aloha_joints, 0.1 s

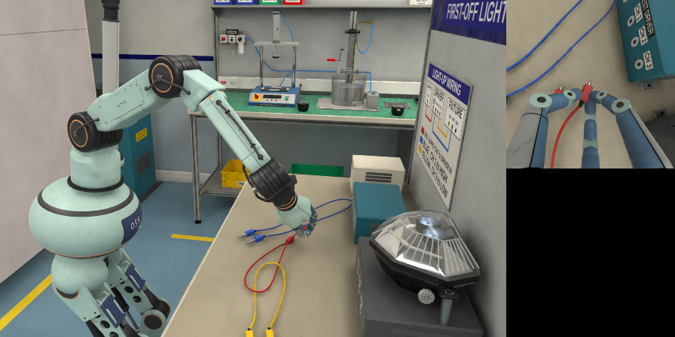R joints 26 48 78 55 54 -28, 617 -135 54, 37 51 -78, 83 -56 2, 6, tips 0 -23 146, 7 1 148, -3 1 146. Torso joints 285. Base. Camera 599 -1148 608, -12 93 -35, 99 13 0
[0.450, 0.845, 1.355, 0.953, 0.951, -0.486, 0.04, 0.000, -0.023, 0.146, 0.007, 0.001, 0.148, -0.003, 0.001, 0.146, 0.285, 0.000, 0.000, 0.000]

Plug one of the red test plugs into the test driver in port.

[0.399, 0.734, 1.510, 1.040, 0.793, -0.416, 0.14, 0.000, -0.006, 0.138, -0.020, -0.012, 0.127, 0.020, -0.012, 0.128, 0.285, 0.000, 0.000, 0.000]
